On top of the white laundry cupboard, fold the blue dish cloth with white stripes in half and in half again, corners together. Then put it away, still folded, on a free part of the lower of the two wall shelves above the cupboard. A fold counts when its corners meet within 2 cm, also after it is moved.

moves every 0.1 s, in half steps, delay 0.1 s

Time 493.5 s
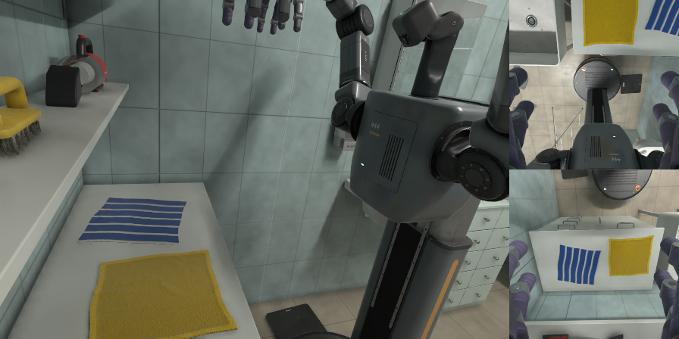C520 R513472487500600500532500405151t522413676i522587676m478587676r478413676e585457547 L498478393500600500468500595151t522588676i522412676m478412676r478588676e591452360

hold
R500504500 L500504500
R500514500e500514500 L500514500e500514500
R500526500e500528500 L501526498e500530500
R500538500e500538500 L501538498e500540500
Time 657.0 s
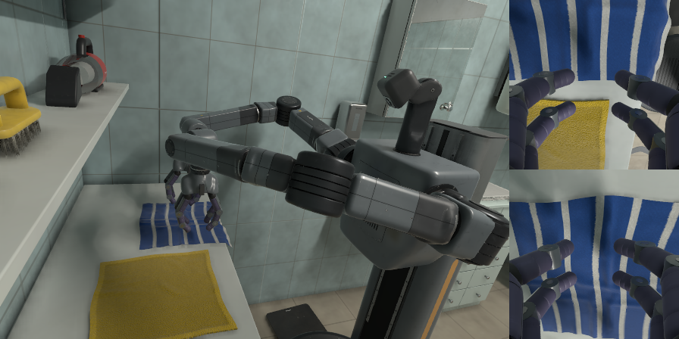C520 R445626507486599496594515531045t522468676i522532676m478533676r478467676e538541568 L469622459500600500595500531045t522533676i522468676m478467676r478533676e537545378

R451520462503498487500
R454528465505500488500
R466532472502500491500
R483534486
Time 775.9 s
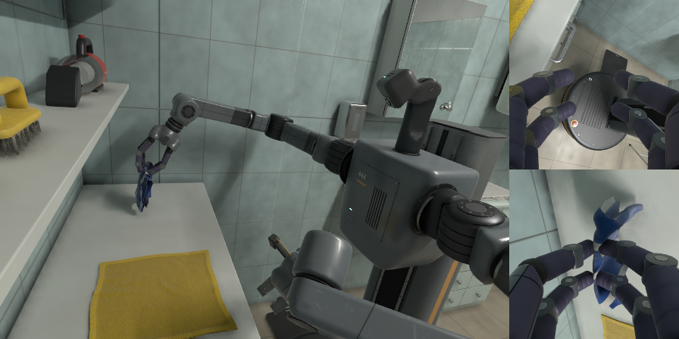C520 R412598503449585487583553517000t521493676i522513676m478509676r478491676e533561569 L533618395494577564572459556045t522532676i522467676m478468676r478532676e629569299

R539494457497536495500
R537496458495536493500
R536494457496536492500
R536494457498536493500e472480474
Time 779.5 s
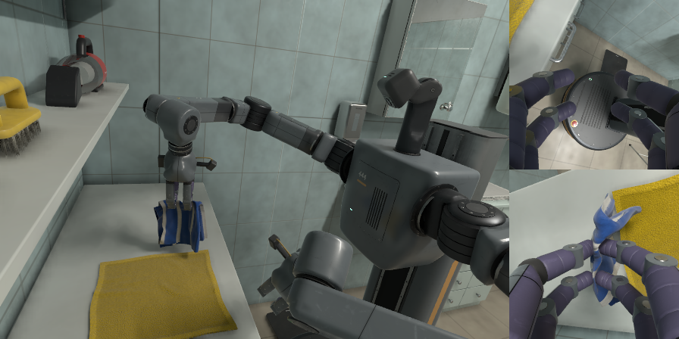C520 R458598447497596527511527404000t521494676i522513676m478509676r478491677e504542526 L533618394494576564572459556045t522532676i522467676m478468676r478532676e629569299

R493540562490500500500
R494538557493500499500
R495538556493500499500
R494540557493500499500
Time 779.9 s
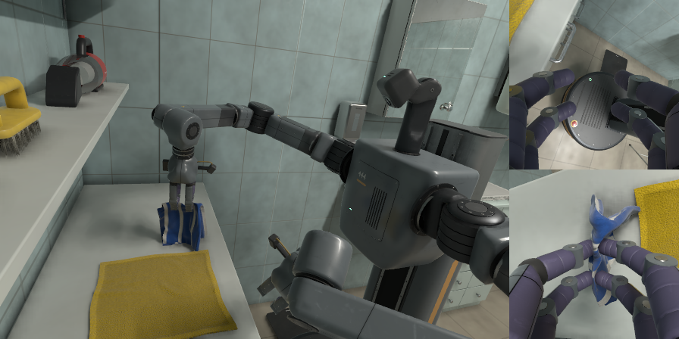C520 R456608461497598520511520403000t521494676i522513676m478509676r478491676e509548540 L533618395494576564572459556045t522532676i522467676m478468676r478532676e629569299

R493540559490500500500
R494536557481500498500
R496532551473500495500
R494528545467500496500
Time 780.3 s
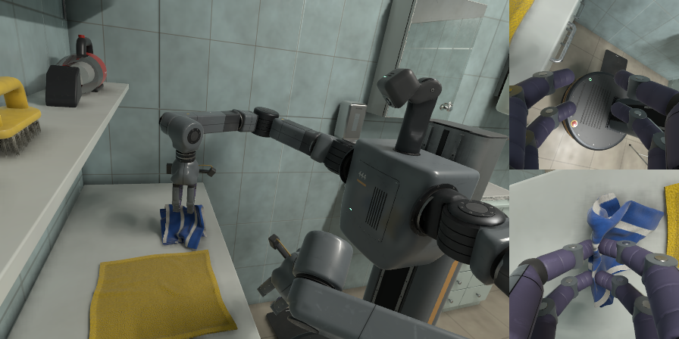C520 R455615472498599513512513402000t521494676i522513676m478509676r478491676e517554553 L533618395494576564572459556045t522532676i522467676m478468676r478532676e630569299

R495526540464500496500
R497524539463502495500
R495524537463500495500
R495524537464500496500
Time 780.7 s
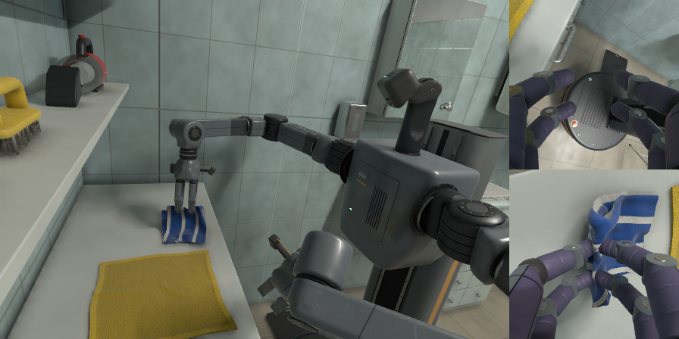C520 R454622480501599488512488401000t521494676i522513676m478509676r478491676e529561566 L533618395494576564572459556045t522532676i522467676m478468676r478532676e630569299

R496526536464500496500
R497526539463500495500
R497526539463500495500
R494526545466500498500
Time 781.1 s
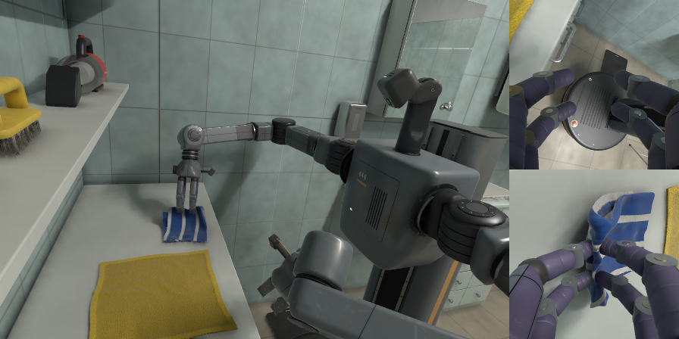C520 R453628489505591458511458410000t521494676i522513676m478509676r478491676e539566574 L533618395494576564572459556045t522532676i522467676m478468676r478532676e630569299

R495526550473502498500
R495524550480502499500
R496520546486500499500
R497512529493500499500
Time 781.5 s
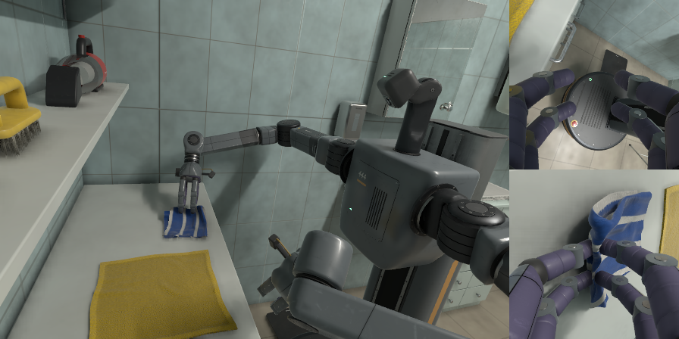C520 R452633498506579440509439421000t521494676i522513676m478509676r478491676e546568577 L533618395494576564572459556045t522532676i522467676m478468676r478532676e630569299

hold
hold
hold
hold
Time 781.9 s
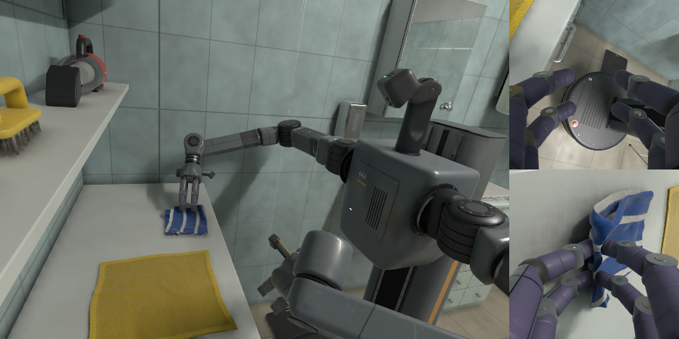C520 R452634502507577437509437423000t521494676i522513676m478509676r478491676e547568578 L533618395494576564572459556045t522532676i522467676m478468676r478532676e629569299

hold
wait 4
R500498500t501525486i500464480m500464479
R500496500t501514491i500476487m500477486r500523486
R500494500t501491498i500500496m500502496r500498496
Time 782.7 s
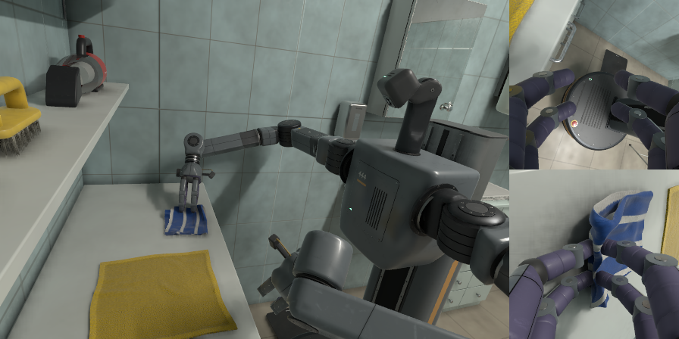C520 R452634502507578437509437423000t521494676i522513676m478509676r478491676e547568578 L533618395494576564572459556045t522532676i522467676m478468676r478532676e629569299

R500488503503500500500t501479500i500517500m500521500r500479500
R499476517514500501500t501474501i500523501m500525501r500476501
R499464530526500503500r500479502
R499460517532498503500t500493500i500508500m500508500r500491500
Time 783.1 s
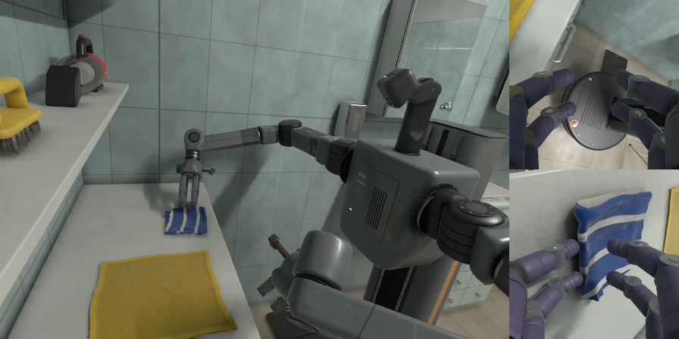C520 R451631505506582443509443419039t522470676i522528675m478529676r478472676e547567578 L533618395494576564572459556045t522532676i522467676m478468676r478532676e629569299

R501464496536498504500i500501500r500498500
R503468474539500503500t500501500r500501500
R506470461537500502500
R507472457536500504500e458480476 Le498500499
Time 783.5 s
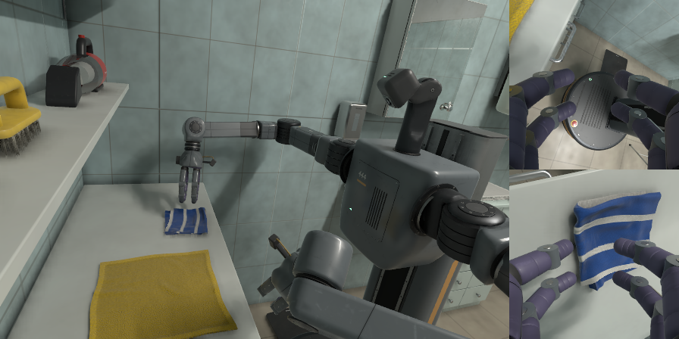C520 R452623503504594467511467406046t522467676i522532675m478533676r478467676e544566576 L533618395494576564572459556045t522532676i522467676m478468676r478532676e629569299

R506472458536500504500
R506470458536500504500
R508476460534500502500
R503484474522500502500
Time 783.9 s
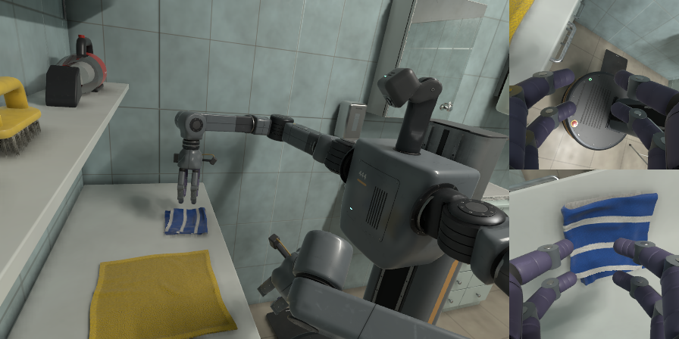C520 R453617495500600493512493401045t522467676i522532675m478533676r478468676e534561570 L533618395494577564572459556045t522532676i522467676m478468676r478532676e629569299

hold
hold
hold
R471514497503484503500
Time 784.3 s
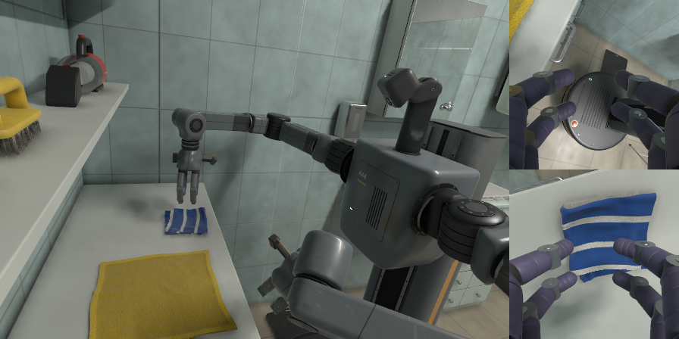C520 R453616494500600499511499401045t522468676i522532675m478533676r478468676e530560567 L533618395494577564572459556045t522532676i522467676m478468676r478532676e629569299

R444528493505470507500
R432534491505468507500
R433534494505468507500
R434532495505468509500
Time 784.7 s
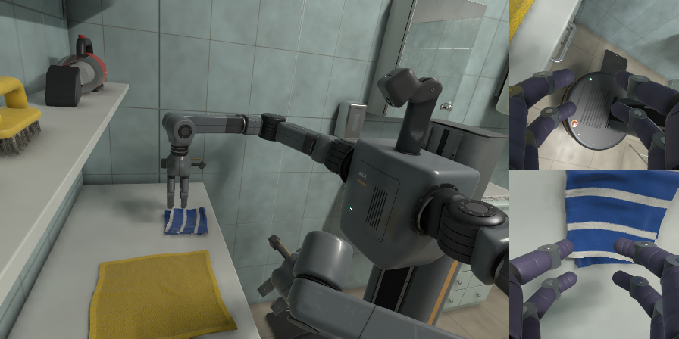C520 R444621492497600502528503404045t522468676i522532675m478533676r478468676e524560562 L533618395494576564572459556045t522532676i522467676m478468676r478532676e630569299

R436530496505468509500e475500474
R446530497504472508500e481500479
R461532497502480507500e484500482
R480532499502490504500
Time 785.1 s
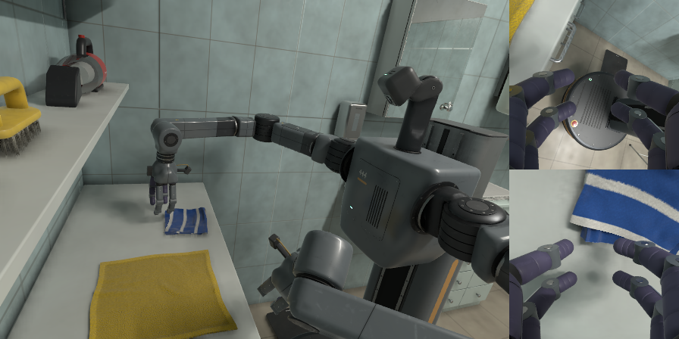C520 R430628491491600504550508413045t522468676i522532675m478533676r478468676e518560556 L533618395494576564572459556045t522532676i522467676m478468676r478532676e630568299

R493524499500496503500
R500522500
R502522501
R502514501
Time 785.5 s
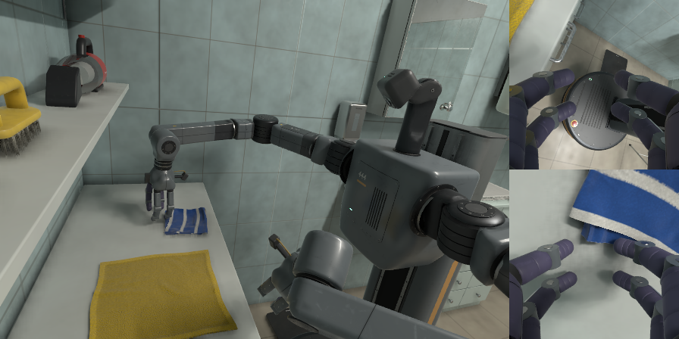C520 R427634491489599504554509416045t522468676i522532675m478533676r478468676e517561554 L533618395494576564572459556045t522532676i522467676m478468676r478532676e629570299

R500506500
Ri500501501
hold
R500504503
R500504510
R499504514
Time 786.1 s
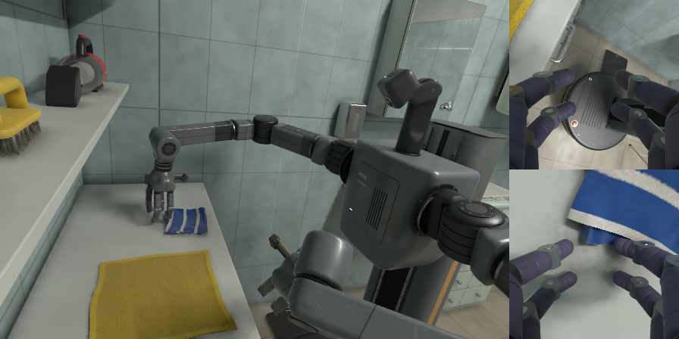C520 R427635491489599504554509416045t522468676i522532675m478533676r478468676e517562554 L533618395494576564572459556045t522532676i522467676m478468676r478532676e629570299

R498504519i500501501
R498504519
R500506513
R501506506
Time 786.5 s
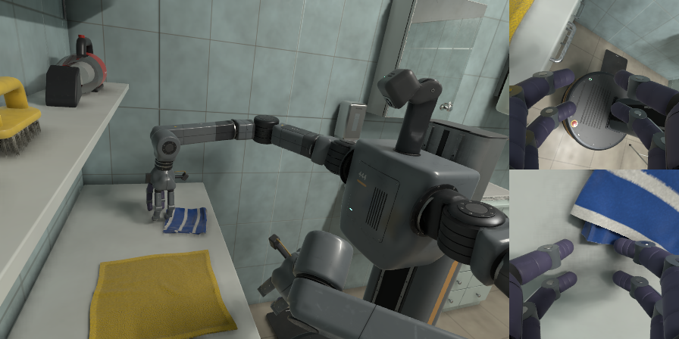C520 R427635494489599503554509416046t522468676i522533676m478533676r478468676e518562556 L533618395494576564572459556045t522532676i522467676m478468676r478532676e629570299

hold
hold
R500478503t500504500i500495500m500492500r500505500
R499454504502496501500m500490500
R501460506503482500500t500504500i500494500m500496500r500505500
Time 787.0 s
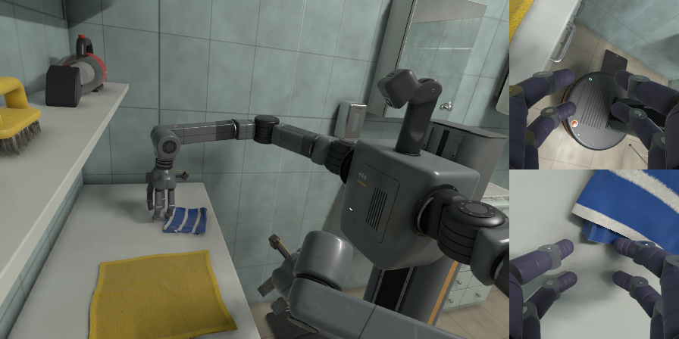C520 R427634495489599504554509416044t522469676i522532676m478531676r478469676e518562556 L533618395494576564572459556045t522532676i522467676m478468676r478532676e629570299

R504484508503470497500t500504500i500495500m500496500r500505500
R504498511503466497500t500504500i500495500r500504500
R503502513504466498500t500504500r500503500
R503500513504466498500t500504499i500492498m500493498r500508498
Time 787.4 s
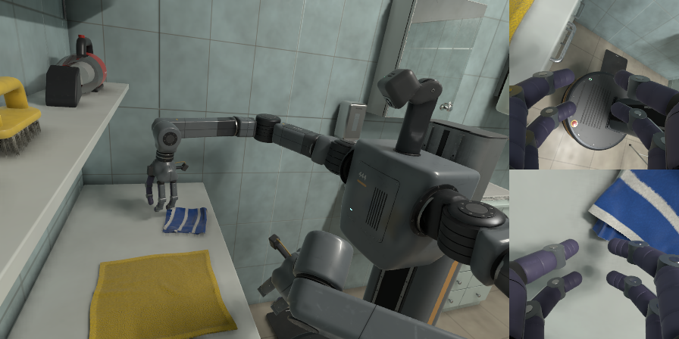C520 R427628496490599503566509426033t522474676i522526676m478525676r478475676e519561557 L533618395494576564572459556045t522532676i522467676m478468676r478532676e630570299

R504498511503466497500t500501500i500499500m500500501r500501500
R505498509503464497500
R504500511504464498500t500500501i500503501m500503501
R502502510504466498500m500501500
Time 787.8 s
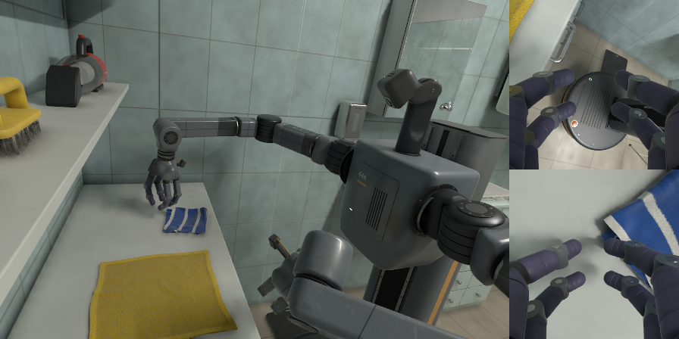C520 R428628499491600503586510449025t522477675i522521676m478522676r478478676e521561558 L533618395494576564572459556045t522532676i522467676m478468676r478532676e629570299

R502500510503466497500
R504500511503466497500e506492505
R504500511504466498500
R504500511504466498500
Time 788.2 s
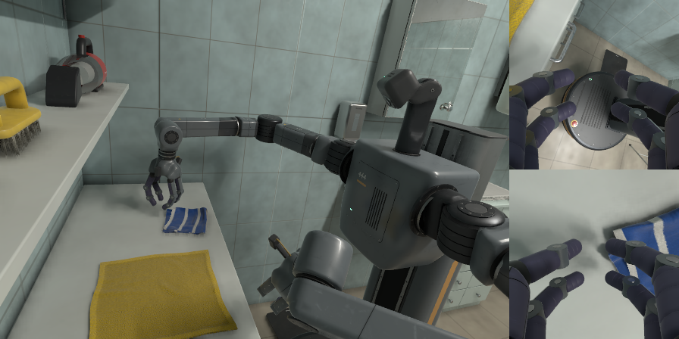C520 R429629501492600503596509474026t522477676i522523676m478523676r478477676e521561559 L533618395494576564572459556045t522532676i522467676m478468676r478532676e629570299

R504500511503464497500
R504500511503464497500
R504500511503466497500
R504500511504466498500
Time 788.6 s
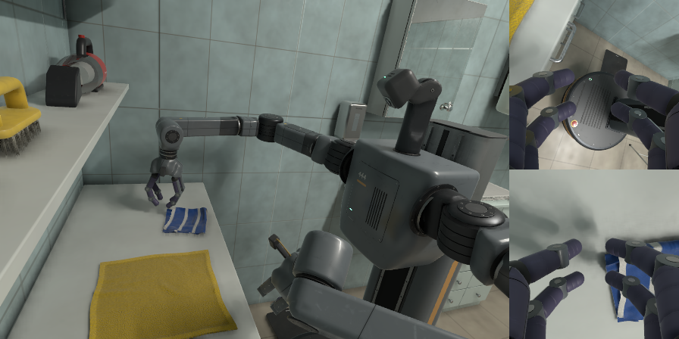C520 R429629504493600504600507502026t522477676i522523676m478523676r478477676e523561560 L533618395494576564572459556045t522532676i522467676m478468676r478532676e629570299

R504500511504466498500
R502500510503466497500
R502502510503466497500
R504504511504466498500
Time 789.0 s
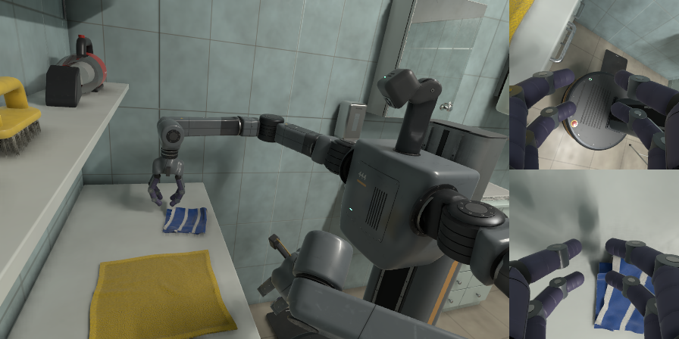C520 R430629506493600504596505528026t522477676i522523676m478523676r478477676e523561561 L533618395494576564572459556045t522532676i522467676m478468676r478532676e629570299

R504508511504470498500
R502514507501482498500
R500522503501494498500
R500526500
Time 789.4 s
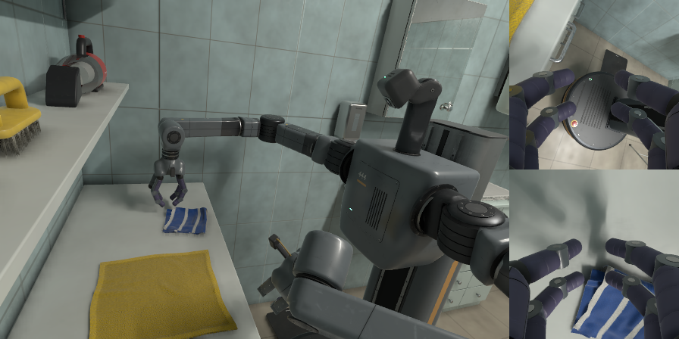C520 R431630508494600505588503547026t522477676i522523676m478523676r478477676e524562562 L533618395494576564572459556045t522532676i522467676m478468676r478532676e629570299

R500524497
R500514500
hold
hold
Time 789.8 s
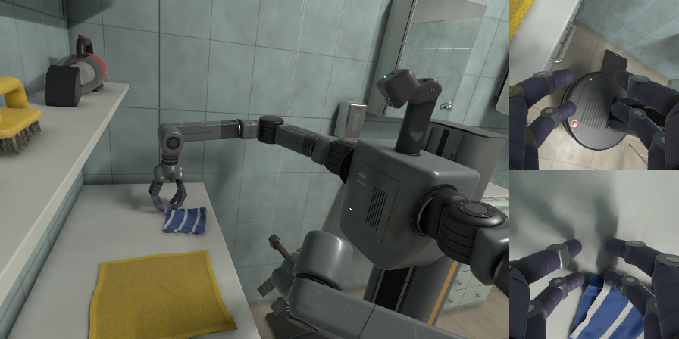C520 R431635508495600505588502548026t522477676i522523676m478522676r478477676e524563561 L533618395494576564572459556045t522532676i522467676m478468676r478532676e629570299

hold
R501502498
R501504498
R500504500
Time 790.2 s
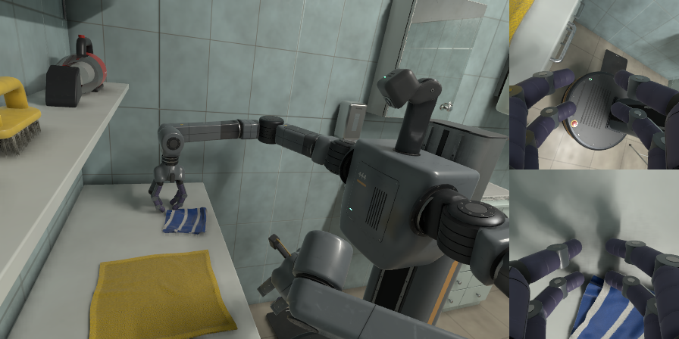C520 R431636508494600505588502548026t522477676i522523676m478522676r478477676e524563562 L533618395494576564572459556045t522532676i522467676m478468676r478532676e629570299

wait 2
R502502501t500505500i500495500m500496500r500505500
R503502503
R506502502t500505500i500495500m500496500r500505500
R506502502t500501500i500499500m500500501r500501500
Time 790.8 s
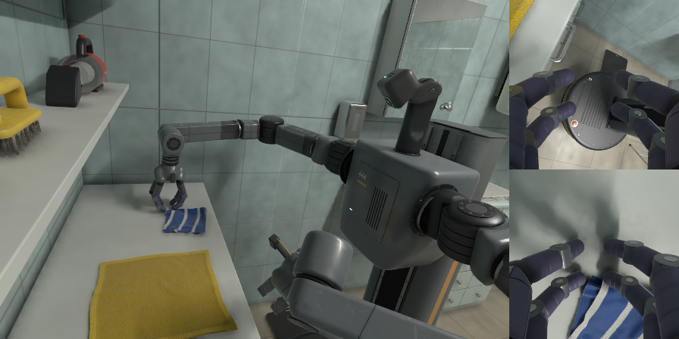C520 R431636509495600505588502548019t522481676i522520676m478520675r478481676e524563562 L533618395494576564572459556045t522532676i522467676m478468676r478532676e629570299

R503502503t500505498i500492497m500494498r500507497
R502500501t500501500i500498500m500499501r500502500
Rt500504499i500495499m500497499r500505499
Rt500507498i500491497m500492497r500509497
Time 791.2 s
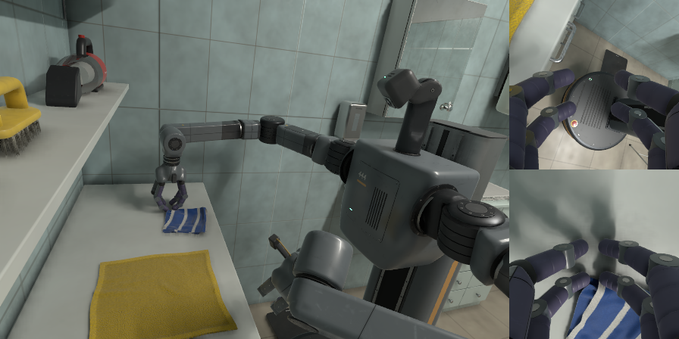C520 R432636509495600505588502548010t522485675i522514675m478515675r478486674e525563563 L533618395494576564572459556045t522532676i522467676m478468676r478532676e629570299

Rt500499501i500502501m500501501r500498501
hold
hold
Rt500498500r500498501
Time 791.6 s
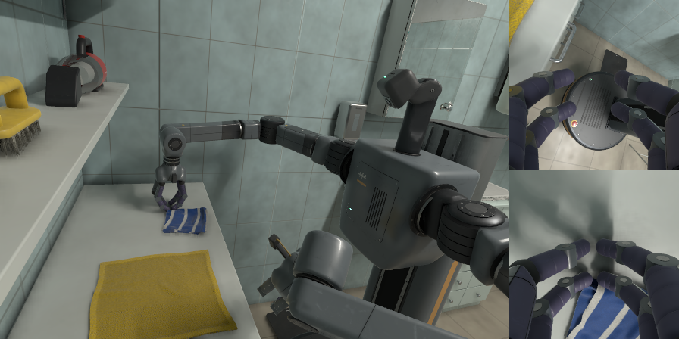C520 R432636509494600505588502548008t522486676i522513675m478513675r478486675e525563563 L533618395494576564572459556045t522532676i522467676m478468676r478532676e629570299

Rt500498500i500503500m500505501r500498500
R502488501t500495500i500505500m500509501r500495500
R502474501m500509501
R514474499501502498500m500505500
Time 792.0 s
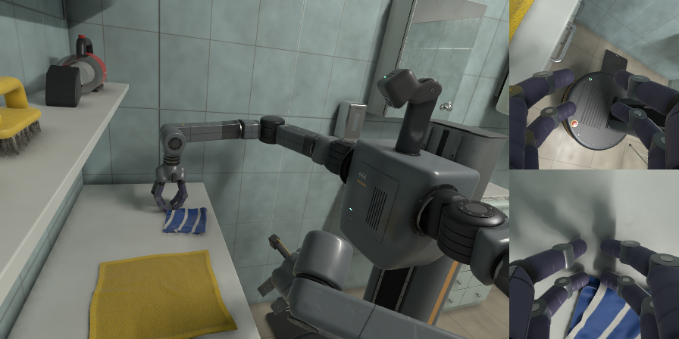C520 R432635509494600505588502548016t522482676i522518676m478518676r478483676e525563563 L533618395494576564572459556045t522532676i522467676m478468676r478532676e629570299

R530486499503504497500m500500499
R524502499503504497500m500498500
R510512500
R502520501
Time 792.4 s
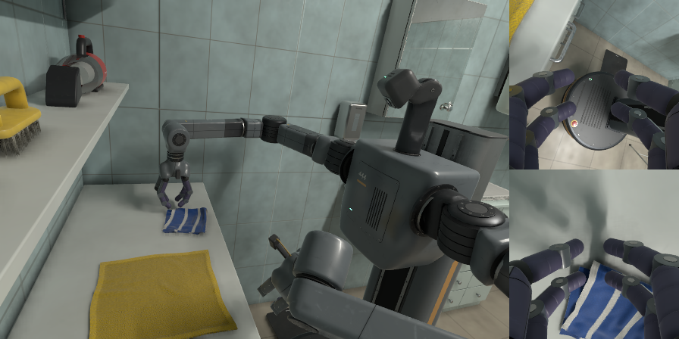C520 R436632509496600507589501546022t522479676i522521676m478522676r478479676e527563564 L533618395494576564572459556045t522532676i522467676m478468676r478532676e629570299

R500520500
R500512500
R500504500
hold
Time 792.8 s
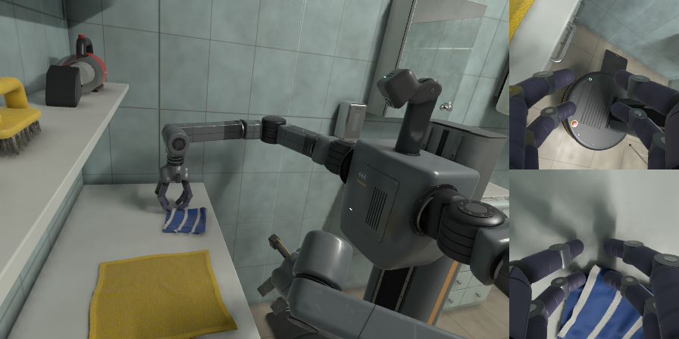C520 R437635509496600507589500546022t522479676i522521676m478521676r478479676e526563564 L533618395494576564572459556045t522532676i522467676m478468676r478532676e629570299

hold
R500502500
hold
R500502500
hold
R500502500r500499500
hold
hold
hold
R500504500r500499501
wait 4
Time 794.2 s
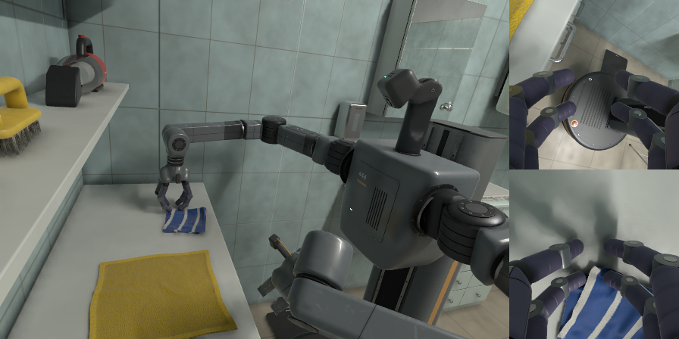C520 R436636509496600507589500546022t522479676i522521676m478521676r478480676e526563564 L533618395494576564572459556045t522532676i522467676m478468676r478532676e629570299

Rt500506500i500495500m500495500r500504501
Rr500504500
Rt500506500i500495500m500494500r500505500
R502506501t500502499i500498499m500498499r500502499
Rt500507497i500490496m500490496r500510496
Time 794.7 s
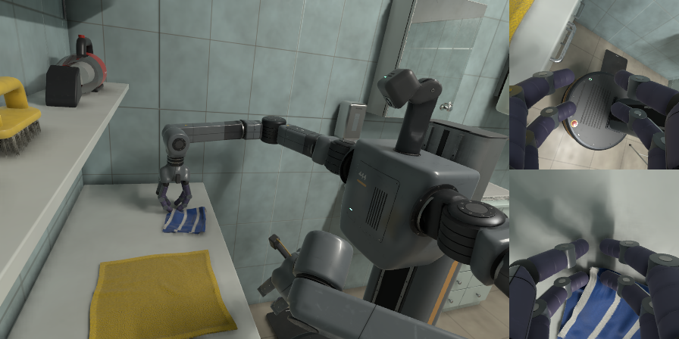C520 R436636509496600507589500546010t522486676i522516676m478516676r478483676e526563564 L533618395494576564572459556045t522532676i522467676m478468676r478532676e629570299

Rt500501500i500499500m500499500r500501500
Rt500505499i500493498m500492498r500507498
R500504500t500509496i500487494m500486494r500513495
Rt500498501i500502501m500501501r500498502
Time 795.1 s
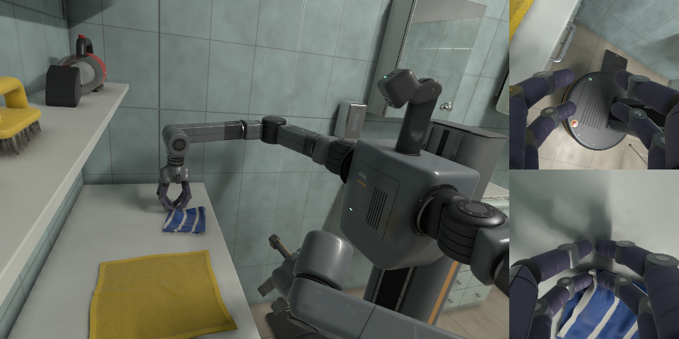C520 R437636509496600507589500546000t522491675i522509674m478511674r478488674e526563564 L533618395494576564572459556045t522532676i522467676m478468676r478532676e629570299

Rr500498502
R499506502i500505503m500504503r500497503
Rm500503502
Rm500503502
Rm500503502r500496503
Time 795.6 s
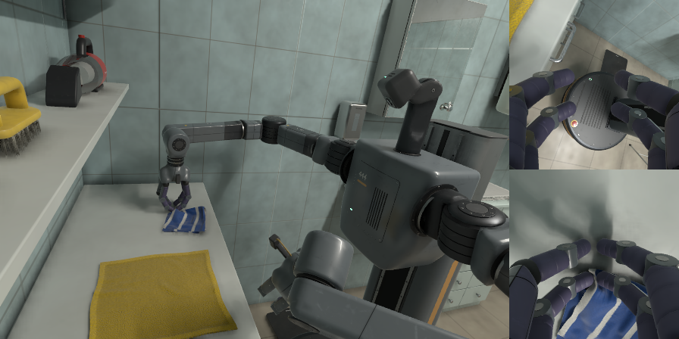C520 R436636509496600506589500546006t522487676i522513676m478512676r478489675e526563564 L533618395493576564572459556045t522532676i522467676m478468676r478532676e629570299

Rr500495503
R499502502500500500500t500493500i500506500m500511502r500488503
R499504502t500491500i500509500m500515501r500483502
R502508501m500514500r500483501
R502506501503500500500i500504500m500511500r500486501
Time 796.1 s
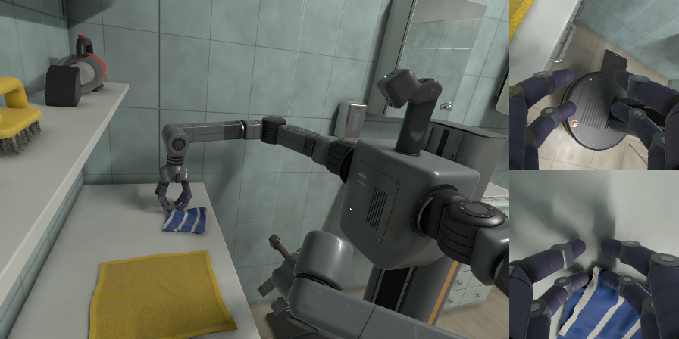C520 R436636509496600506589501546019t522480676i522519676m478521676r478481676e526563564 L533618395494576564572459556045t522532676i522467676m478468676r478532676e629570299

hold
R500504500
R500496500m500501500
R500482500r500496502
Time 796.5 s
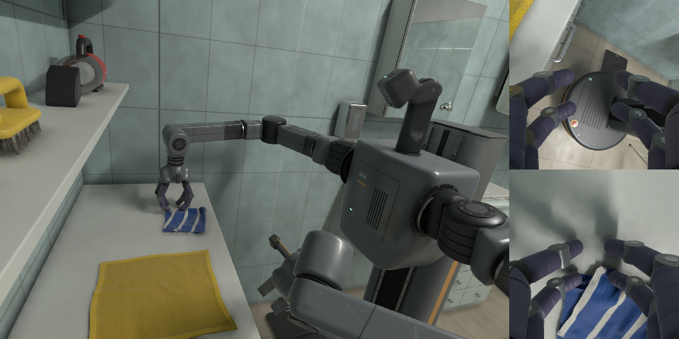C520 R437636509496600507589500546023t522479676i522521676m478528676r478474676e527563564 L533618395494576564572459556045t522532676i522467676m478468676r478532676e629570299

R498462499m500496500r500499501
R500444500m500494500r500506499
R500444500r500508499
R500470500
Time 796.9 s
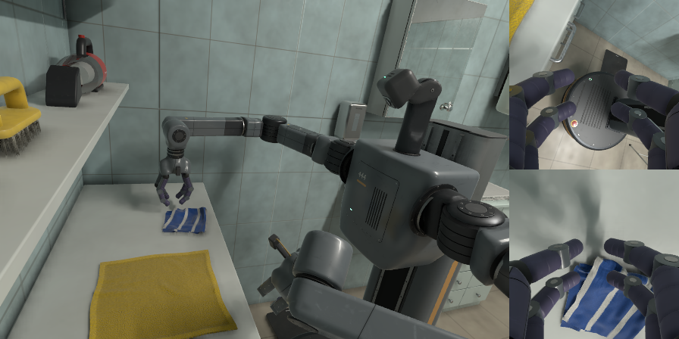C520 R437627509496600507589500546023t522479676i522521676m478524676r478473677e527562564 L533618395494576564572459556045t522532676i522467676m478468676r478532676e629570299

R500492500500500500500
Rm500499500
hold
R506500499500506500500t500493500i500507500m500506500r500494500
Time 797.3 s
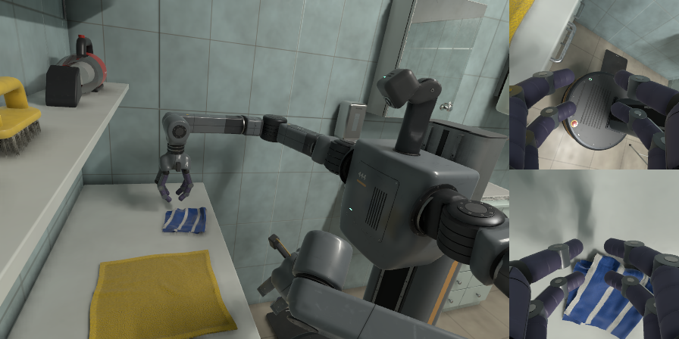C520 R436624509496600507589500546023t522479676i522521676m478522676r478478676e527562564 L533618395494576564572459556045t522532676i522467676m478468676r478532676e629570299

R520500498500520500500t500485500i500515500m500515500r500485500
R530502499500532500500t500478500i500522500m500522500r500478500
R533502501500536500500t500476500i500526500m500526500r500475500
R533500501500536500500t500475500i500527500m500527500r500474500
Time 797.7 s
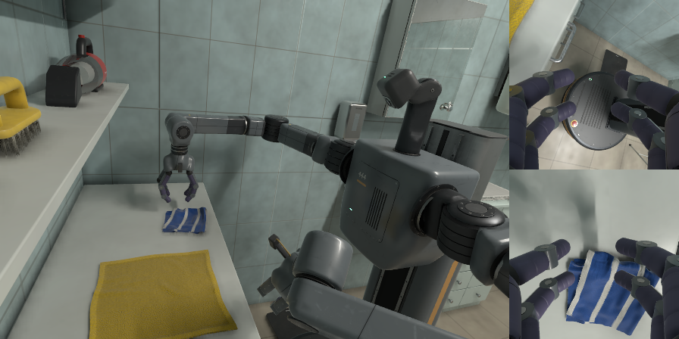C520 R441625509497600507596501530060t522459676i522539676m478539676r478461677e528562566 L533618395494576564572459556045t522532676i522467676m478468676r478532676e629570299

R534500500500536500500t500480499i500522499m500522499r500478499
R534502500500536497500m500513499
R534502500500536497500t500495500
R534500500500536500500i500502500
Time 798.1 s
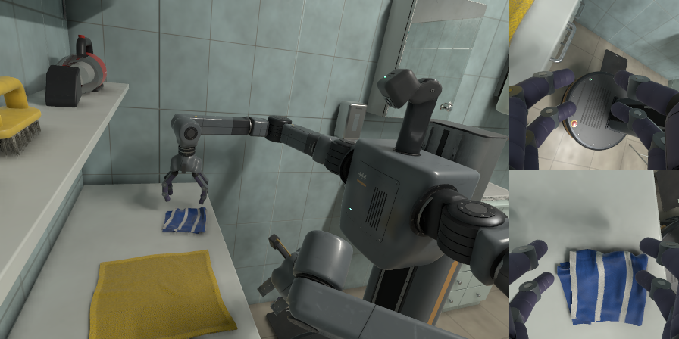C520 R449625509500600508600500502108t522436675i522563676m478563676r478437676e532563569 L533618395494576564572459556045t522532676i522467676m478468676r478532676e629570299

R534500500500536500500m500501500
R528500500498530499500
R514500499500516497500
hold
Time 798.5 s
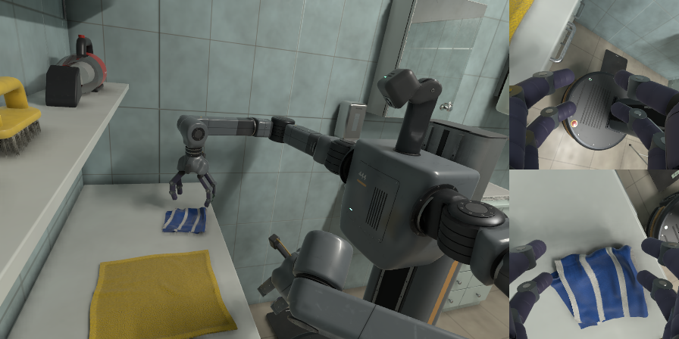C520 R455625509501600507597501478110t522435676i522565676m478565676r478435676e536563571 L533618395494576564572459556045t522532676i522467676m478468676r478532676e629570299

R500502500500500500500
hold
hold
R500514500t500502500i500497500m500497500r500503500
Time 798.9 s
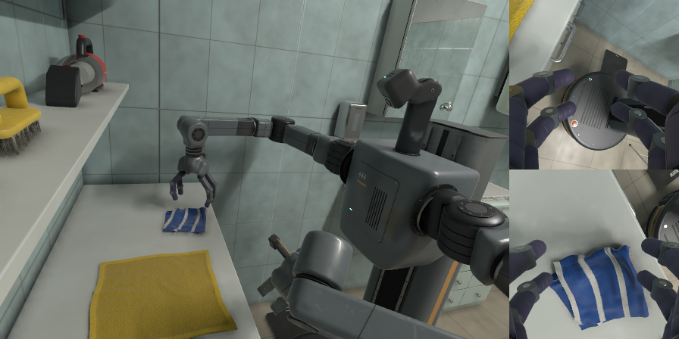C520 R455625509501600508597500477110t522435676i522565676m478565676r478435676e536564571 L533618395494576564572459556045t522532676i522467676m478468676r478532676e629570299

R500530500500498500500t500508500i500489501m500489501r500511501
R502538501t500504500i500495500m500495500r500505500
R502536501t500509500i500487500m500487500r500513500
R502532501t500498500i500504500m500504500r500496500
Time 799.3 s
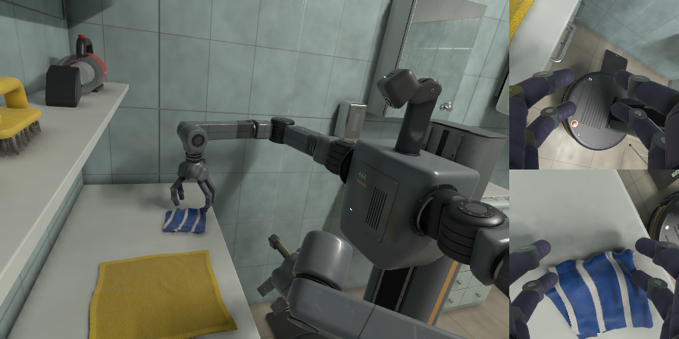C520 R456631509502600508598500478097t522441676i522558676m478557676r478443676e536564572 L533618395494576564572459556045t522532676i522467676m478468676r478532676e629570299

R500526500
R500514500m500508500
Rr500496500
hold
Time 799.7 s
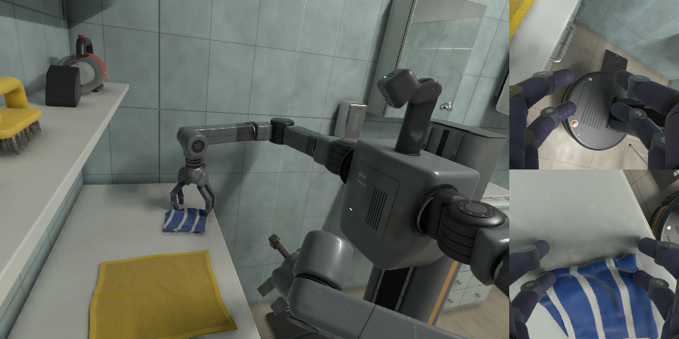C520 R456636509502600507598500478103t522439676i522561676m478560676r478439676e536565572 L533618395494576564572459556045t522532676i522467676m478468676r478532676e629570299

Rm500503500r500498500
Rr500498499
R500504500
hold
hold
hold
Rm500503500
Rm500503499r500501500
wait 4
Rm500501501r500501501
Rt500497500i500503500m500503501r500498501
Rt500489500i500511500m500513501r500489501
